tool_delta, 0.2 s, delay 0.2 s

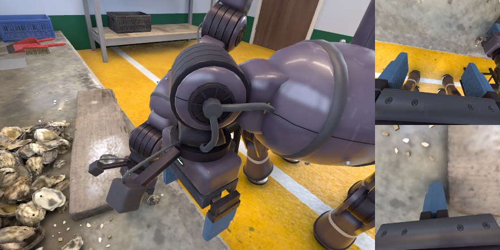R -119 469 342, -29 94 -18, -54 0 84, 0. L 24 257 192, 0 100 1, -56 0 83, 94. Camera 517, 3 56 83, 100 -6 0

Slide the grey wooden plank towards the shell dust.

R485511512501500499501 L500500500500500500500
